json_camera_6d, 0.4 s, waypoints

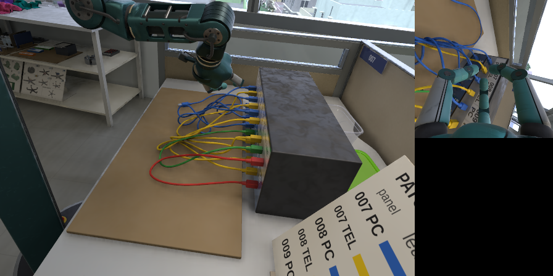R 62 -165 736, 42 8 90, 75 -58 -30, 24, tips 0 -20 152, 17 10 152, -18 10 152. Base. Camera 442, 7 -82 -57
{"arm": {"position": [0.062, -0.165, 0.736], "rotation": [-0.502, -0.808, 0.307, 0.754, -0.583, -0.303], "gripper": 0.024, "thumb": [0.000, -0.020, 0.152], "index": [0.017, 0.010, 0.152], "middle": [-0.018, 0.010, 0.152]}, "base": [0.000, 0.000, 0.000]}

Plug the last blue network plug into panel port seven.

{"arm": {"position": [0.054, -0.186, 0.765], "rotation": [-0.797, -0.592, 0.118, 0.596, -0.803, -0.005], "gripper": 0.024, "thumb": [0.000, -0.020, 0.153], "index": [0.018, 0.010, 0.152], "middle": [-0.018, 0.010, 0.152]}, "base": [0.000, 0.000, 0.000]}
